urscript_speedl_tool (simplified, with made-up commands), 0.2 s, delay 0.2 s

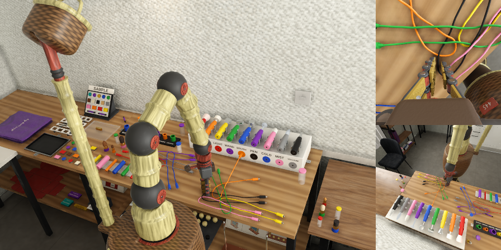R -50 1295 1297, -1 100 -1, 20 -1 -98, 13. Base. Camera 1319, -6 57 82, 99 11 0

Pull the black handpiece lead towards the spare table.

speedl(in_tool([0.000, 0.000, 0.000, 0.00, 0.00, 0.00]), a=5)
rq_move(255)
set_base([0.000, 0.000, 0.00])
